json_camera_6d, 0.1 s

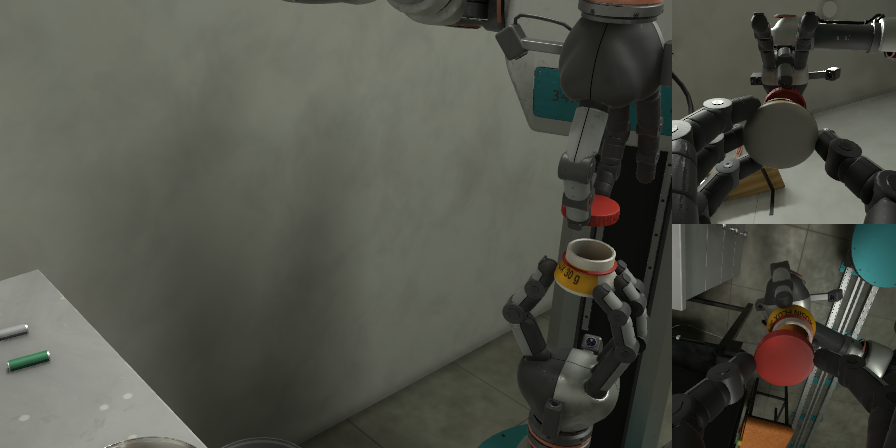R 211 -24 640, 0 90 43, 56 -36 74, 41, tips 0 -30 145, 23 83 142, 0 29 146, -23 83 142. L 216 52 680, 0 -90 -43, -88 -21 44, 45, tips 0 30 145, 23 -25 146, 0 -32 146, -23 -21 145. Base. Camera 579, -1 -90 -43
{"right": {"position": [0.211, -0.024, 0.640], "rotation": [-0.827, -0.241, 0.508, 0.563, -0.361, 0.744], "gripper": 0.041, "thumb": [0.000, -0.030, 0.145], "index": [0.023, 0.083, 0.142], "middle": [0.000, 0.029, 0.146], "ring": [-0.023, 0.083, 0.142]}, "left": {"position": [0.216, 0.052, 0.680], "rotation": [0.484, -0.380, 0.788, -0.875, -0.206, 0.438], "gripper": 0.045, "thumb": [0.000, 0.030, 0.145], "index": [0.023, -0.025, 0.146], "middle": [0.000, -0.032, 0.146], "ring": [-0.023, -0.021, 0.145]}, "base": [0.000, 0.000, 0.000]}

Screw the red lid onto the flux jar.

{"right": {"position": [0.234, -0.019, 0.634], "rotation": [-0.864, -0.208, 0.459, 0.504, -0.381, 0.776], "gripper": 0.027, "thumb": [0.000, -0.026, 0.144], "index": [0.023, 0.082, 0.143], "middle": [0.000, 0.021, 0.144], "ring": [-0.023, 0.082, 0.143]}, "left": {"position": [0.215, 0.052, 0.680], "rotation": [0.484, -0.380, 0.788, -0.875, -0.205, 0.438], "gripper": 0.030, "thumb": [0.000, 0.001, 0.134], "index": [0.023, -0.009, 0.141], "middle": [0.000, -0.006, 0.138], "ring": [-0.023, -0.012, 0.142]}, "base": [0.000, 0.000, 0.000]}
